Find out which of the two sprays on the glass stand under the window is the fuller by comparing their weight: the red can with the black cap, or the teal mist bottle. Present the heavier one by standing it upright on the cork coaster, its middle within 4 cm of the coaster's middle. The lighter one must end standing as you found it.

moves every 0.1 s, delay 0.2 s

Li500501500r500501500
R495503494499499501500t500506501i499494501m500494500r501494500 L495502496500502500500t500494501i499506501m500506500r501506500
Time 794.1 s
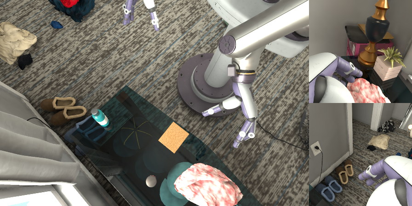C570 R488637379497586449413523544105t516488636i528615637m505616638r482616634 L553646287448574457430492571105t517512636i528385637m505384638r482384634

R486509486498498503500t500511501i499489501m500488500r501488500 L489506489500504499500t500489501i499511501m500512500r501512500
R477515477498497504500t500512501i499487500m500488500r501488500 L482511482499506499500t500488501i499513500m500512500r501512500
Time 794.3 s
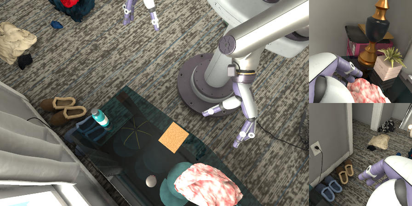C570 R488637378497586449413523544105t516488636i528614637m506616638r482616634 L553647287448574457430492571105t517512636i528386637m506385638r482385634

R470519469497496506500t500505500i500495500m500501500r500495500 L475515477499508499500t500497500i500502500m500499500r500505500
R467521465496495507500t500508501i500497500m500498500r500496500 L472516475499509499500t500491501i500504500m500501500r500505500
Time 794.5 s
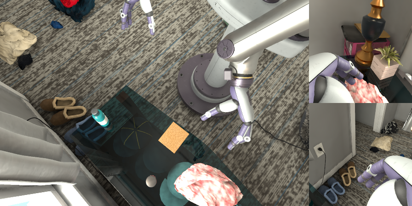C570 R484640374496585447412521542094t517496637i528606639m506607638r483607634 L550648284447574459432493573094t517504637i528394638m506393638r483393634

R466523464495495507500t500501500i500498500m500497500 L472517474498509499500t500498500m500503500r500503500
R467522465495495507500t500502500i500497500r500496500 L472517475498509499500t500497500m500505500r500503500
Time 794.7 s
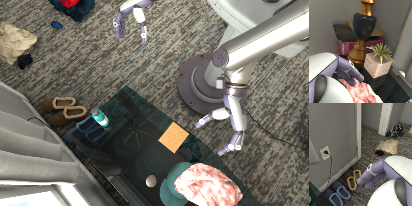C570 R477644367494583445409518538088t517500637i527602638m505607638r483604634 L544652279445574462437494578090t517501637i527396638m506393638r483396634

R467523463496495508500m500495500r500498500 L471518475499509498500t500500499m500505500
R468523464496496508500t500509500i500496500m500498500 L472517476499509499500t500494500i500503500m500502500
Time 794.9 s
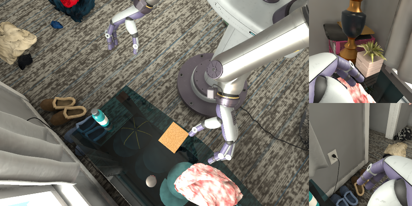C570 R470649359492581442407515534083t517503637i527601638m505603638r484602634 L538656273443574464443496582083t517497637i527399638m505396638r484399634

R468525463495496507500t500500499i500499500m500498500 L471518475498510499500t500484500i499509500m500505500
R469525464495496507500t500504500i500497500m500498500 L472520477498510499500t500497500i500501500m500502500
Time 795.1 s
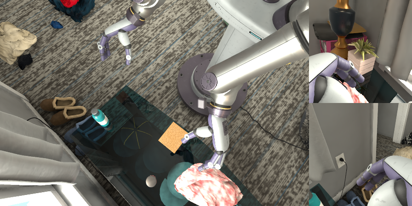C570 R463654351490579440405511530081t517503637i527600638m505601638r484600634 L531660268442575468448497585081t517497637i527400638m506399638r484399634

R472525465496496507500t500496500i500502500m500499500 L473520479499509499500t500506500i500497500m500501500
R478522470496496506500 L478518483499507499500m500499500
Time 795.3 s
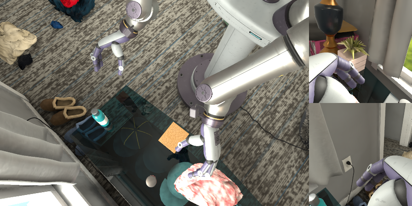C570 R456660343489577437404507526076t517506637i527598638m506600638r484600634 L525664263441575471455498589068t517488637i526405638m506401638r484399634

R485518477497497505500i500502500 L483515489499506500500
R492511487498499504500 L490509495
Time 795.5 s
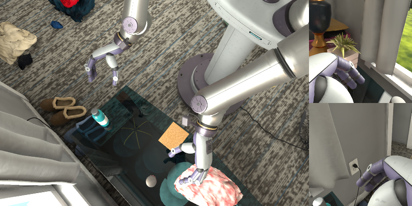C570 R451665336487575435403503523077t517505637i527598638m505599638r484600634 L520668258440576475460499592075t517493637i527402638m506401638r484399634

R497505495 L496503498
L499500500500501500500
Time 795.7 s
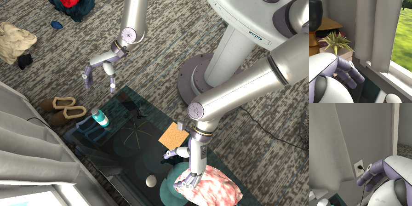C570 R448669331486573433402500521079t517504637i527599638m505599638r484600634 L516672256439576477464500593079t517496637i527401638m506401638r484399634

L500500500
hold
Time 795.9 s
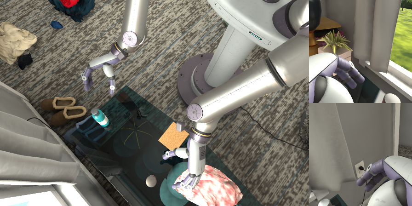C570 R447669331485572433402500521079t517504637i527599638m506599638r484600634 L516672256439576477464500593079t517497637i527401638m506401638r484399634

R499506494 L495507498
R496516485t500499500i500501500m500499500 L489518494t500502500i500499500m500501500
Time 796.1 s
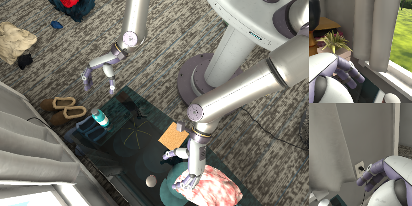C570 R447669331485572433402500521079t517504637i527599638m505599638r484600634 L516672256439576477465500594079t517497637i527401638m505401638r484399634

R494526478t500504500i500495500m500495500r501494500 L483529491t500496500i500504500m500506500r501506500
R493532473t500509500i499490500r501490500 L478535489t500491500i499510500m500511500r501512500
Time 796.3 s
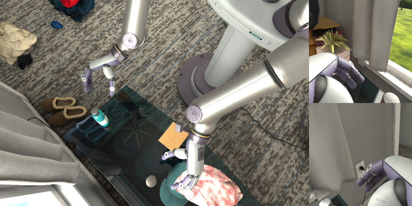C570 R447672328485572433402500521079t517503637i527600638m505599638r484600634 L514675255439576477465500594080t517497637i527400638m505401638r484399634

R493534472m500495500r500495500 L477535489m500505500
R494530475t500502500i500497500m500495500r500496500 L479531490t500492500i500503500m500505500r500505500
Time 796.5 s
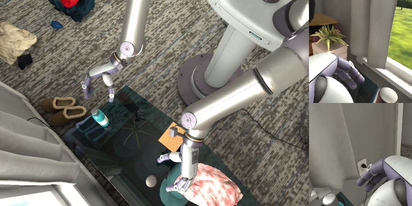C570 R446677324486573433402500521075t517505637i527597638m505597638r484597634 L510681254439576477465500594075t517495637i527403638m506404638r484403634

R495523480t500502500i500499500 L483525493t500498500i500503500r500502500
R497517485t500502500i500498500m500499500 L488518495t500498500
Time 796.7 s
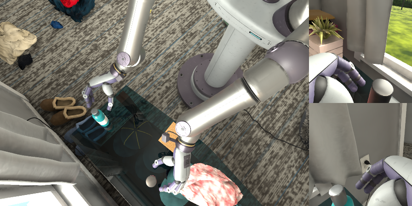C570 R444684318486573433402500521064t517511637i526590638m506594638r484593634 L506688251439576477465500594063t517489637i526409638m505409638r485410634

R498510492t500500499i500499500m500499500 L492510496t500501500i500500499
R499504497t500501500i500498500m500498500 Lt500494499i500503499m500503499
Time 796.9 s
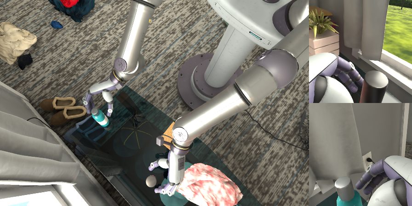C570 R443689314485573433402500521063t517511637i526591638m506591638r485591634 L502693250439576477465500594060t517487637i526410638m506411638r485411634

Rt500507499i500496499m500496499 Lt500500499i500501500m500501500
Rt500501500i500500499m500499500 Lt500494499i500505500m500503499r500504500
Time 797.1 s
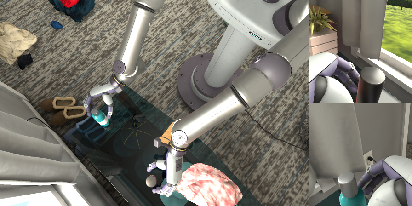C570 R443691312485572433402500521062t517512637i526589638m506591638r485591634 L501695249439576477465500594059t517487637i526411638m505411638r485411634

Rt500504500i500496500m500495500r501494500 Lt500498500i500502500m500502500r500503500
Rt500508500i499491500m500490500r501488500 L500501500t500492500i499507500m500508500r501508500
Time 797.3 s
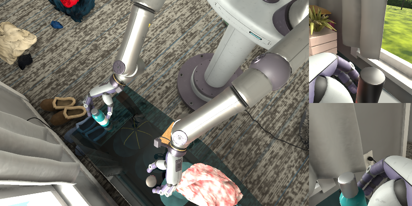C570 R443691312485572433402500521056t517515637i526587638m506589638r485591634 L501695249439576477465500594055t517484637i526412638m506413638r485411634

Rt500511500i499488500m500488500r501488500 Lt500489500i499511500m500511500r501511500
Rt500511500i499489500m500489500r501488500 Lt499490500i499512500m500511500r501512500
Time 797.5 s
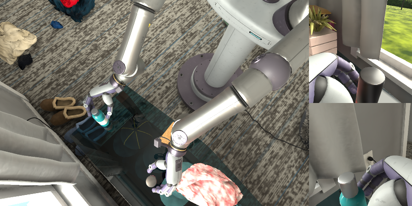C570 R443691312485572433402500521050t517518637i525584638m506584638r485585634 L501695249439576477465500594048t517481637i525416638m506416638r485415634

Rt500508500i500499500m500495500r501494500 Lt500491500i499507500m500505500r500506500
Rt500499500i500499500m500501500r500495500 Lt500503500i500499500m500504500r500505500
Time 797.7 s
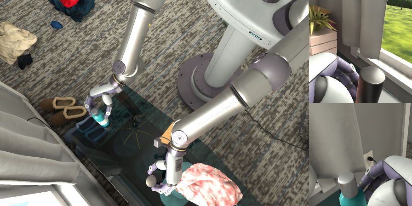C570 R443691312485572432402500521037t517524637i525578638m505577638r486578634 L501695249439576477465500594034t517474637i525423638m506424637r486424634

Rt500505499i500496499m500500499 Lt500498499i500503499m500499500r500504500
Rt501511497i499491498m500497498 Lt501492498i499507498m500502499
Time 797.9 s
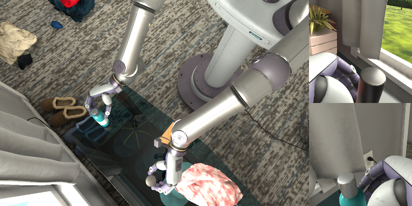C570 R443691313485572432402500521037t517524637i525579638m506576638r486575634 L501695249439576477465500594032t517473637i525423639m505426638r486426634

Rt501515497i499490498m500495499 Lt501485497i499510498m500503499
Rt501514497m500496499 Lt501485497i499510498
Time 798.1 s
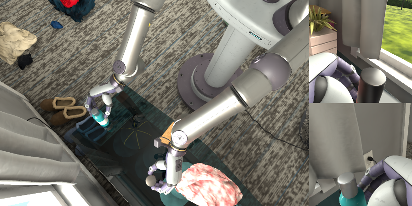C570 R443691313485572432402500521037t517524637i525578638m506577638r486573634 L501695249439576477465500594033t517474637i525424638m506426638r486429634

R500495499t501515497i499488498m500495499r500498500 L500495500i499511498m500503499r500501500
R500488499m500495499 L500488500t501485497i499512497m500504499
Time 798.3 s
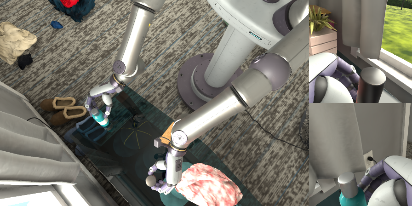C570 R443691312485572432402500521035t516525637i525578638m505576637r486573634 L501695249439576477465500594030t516472636i525424638m506427637r487430634

R500481500t502515497r500498500 L500481500r500502500
R500478501 L500478500t503485496
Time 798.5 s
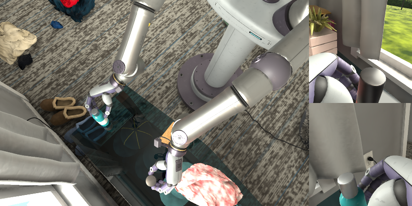C570 R443689312485572433402500521035t516525637i525577638m505575637r486572634 L501694249439576477465500594030t516472636i525424638m505427637r487430634

R500482500 L500483500
hold
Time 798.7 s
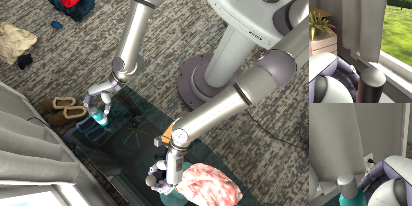C570 R443685312485572432402500521035t516525637i525577638m506575638r486571634 L501689249439576477465500593030t515472637i525424638m506427637r487431634

hold
hold
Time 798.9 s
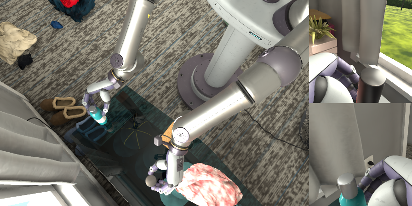C570 R443682312485572432402500521035t516525637i525577638m506575638r486570634 L501686249439576477465500594030t516472636i525424638m505427637r487432634

L500501500
Rt504516496 L500507500
L500514500
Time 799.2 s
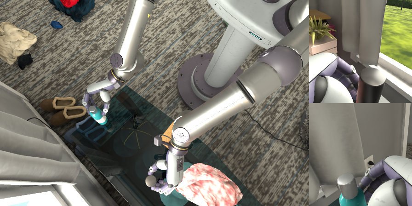C570 R443682312485572433402500521035t516525637i525577638m506575638r486570634 L501686249439576477465500594030t516472636i525424638m505427637r487432634

L500517500
L500517501t502489498i499509498m500503499
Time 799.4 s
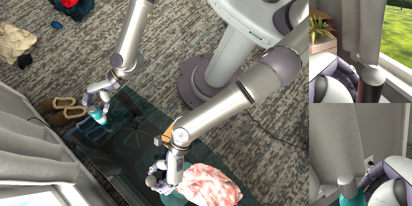C570 R443682312485572433402500521034t516525637i525577639m506575638r486570634 L501689249439576477465500594030t516472636i525424638m505427637r487432634

L500512500t501496500i500503500m500501500
R502499500 L500507500t500501500i500499500m500499500r500499500
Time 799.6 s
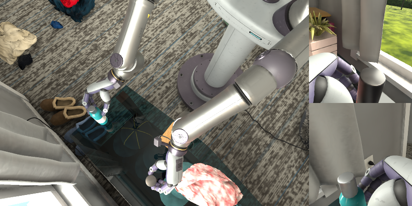C570 R443682312485572433402500521034t517525637i525577639m506575638r486570634 L501692249439576477465500594030t516472636i525424638m505427637r487432634

R511499498500498500500 Lt500501500i500499500m500498500r500498500
R522499495500497500500 Lt500501500i500498500m500498500r500497500
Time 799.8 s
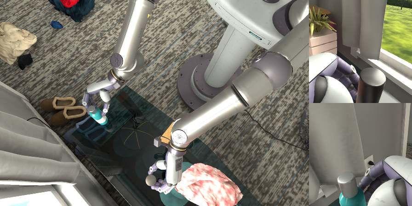C570 R443682312485572433402500521034t517525637i525577639m505575638r486570634 L501695249439576477465500594031t516473637i525424638m506427637r487432634

R534498493500496500500 Lt500502500i500498500m500497500r500497500
R543497491500495500500 Lt500505500i501495500m500493500r499493500
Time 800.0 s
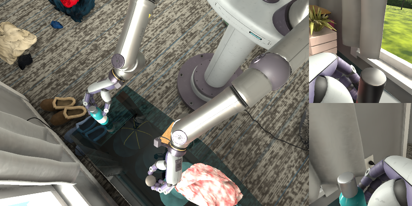C570 R445682312486572432402500520034t517525637i525577639m505575638r486570634 L501695249439576477465500594033t516474637i525423638m505426637r487431634

R546498490500494500500 Lt500510500i501490499m500488500r499486500
R547498490500494500500 L501499501t501501500i500500499m500498500r499492500
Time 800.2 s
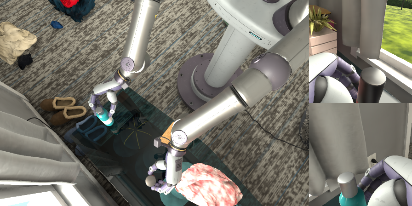C570 R452682310488572432401500517034t517525637i525577639m505575638r486570634 L501695249439576477465500594035t516475637i525421639m505425638r486429634

R547498490500494500500 L508492502t501504500i500498500m500496500r499492500
R546499490500494500500 L516482503t500507500i501494500m500493500r499490500
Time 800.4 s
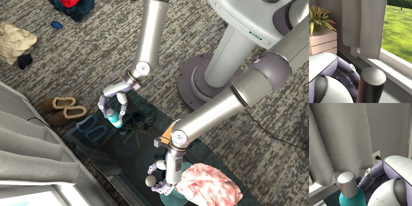C570 R462681308491572431401500512034t517525637i525577639m506575638r486570634 L501695249439576477465500594045t516479637i525417638m506419638r486423634

R547499490500494499500 L524471503t500514500i501486500m500486500r499486500
R546500490500494499500 L529467501t500517500i502484500m500483500r499484500
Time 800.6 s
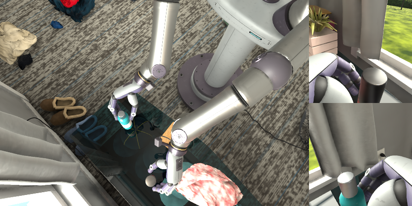C570 R473681306494572431400500508034t517525637i525577639m506575638r486570634 L502694250439576477465500594046t516480637i525417638m506418638r485418634

R546500490500494500500t502515497 L533466497t500515500i501486500m500486500r499486500
R547502490500494500500 L534467493t500509500m500491500
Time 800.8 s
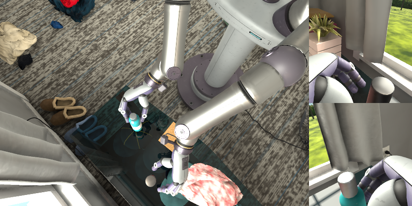C570 R484681304498572431400500504034t517525637i525577639m505575638r486570634 L507688250439576477465500594061t516487637i526409638m506410638r485409634

R545503490500494500500 L533469490
R546506490500494500500 L531472487
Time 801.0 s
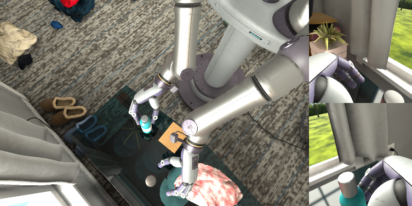C570 R494681302501572431400500499034t517525637i525577639m505575638r486570634 L514680250439575477465500594082t516498637i527399638m506399638r484399634

R541509491500494500500 L525479488
R534511493500495500500 L518486491
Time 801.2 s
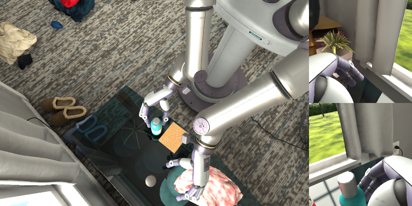C570 R504682300504572431400500495035t517525637i525577639m506575638r486570634 L521673248439576477465500594089t516502637i527396638m506396638r483396634

R525512495500496500500 L509492495
R516511496
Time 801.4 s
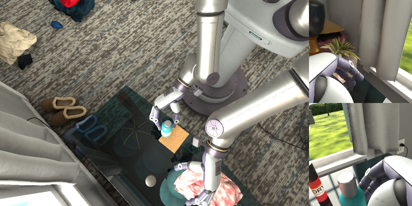C570 R515684297507572431401500489035t517525637i525577639m505575638r486570634 L528668245439576477465500594090t516502637i527396638m506395638r483395634

R507509498
R503506500500499500500 L500500500
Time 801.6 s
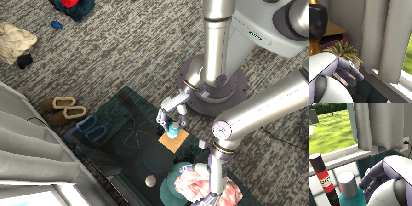C570 R520686296509572431401500487035t517525637i525577639m506575638r486570634 L529666244439576477465500594090t516502637i527396638m506395638r483395634

R500504500
R499502500
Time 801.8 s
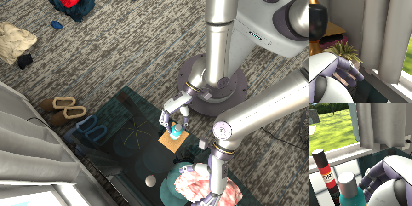C570 R522688296509572431401500487035t517525637i525577639m506575638r486570634 L529666244439576477465500594090t516502637i527396638m506395638r483395634

hold
hold
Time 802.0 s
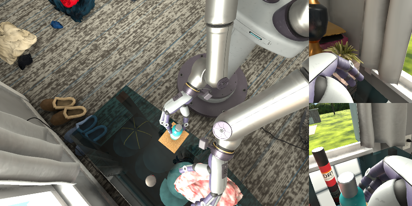C570 R522690296509572432401500486035t517525637i525577639m506575638r486570634 L529666244439576477465500594090t516502637i527396638m505395638r483395634

hold
R500501500t501508499i500494499m500498500
